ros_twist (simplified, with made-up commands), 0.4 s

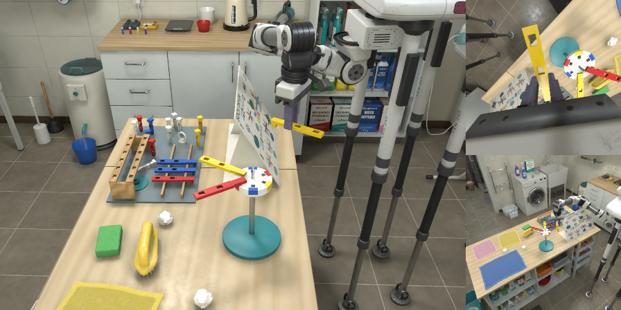R 533 440 1207, 1 0 -100, 59 81 0, 21. Base. Camera 746 1351 1741, -6 -82 -57, -100 7 -1

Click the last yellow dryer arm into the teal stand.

twist: {linear: {x: 0.000, y: 0.000, z: 0.000}, angular: {x: 0.00, y: 0.00, z: 0.00}}
gripper: {position: 0.000}
cmd_vel: {linear: {x: 0.000, y: 0.073}, angular: {z: 0.000}}
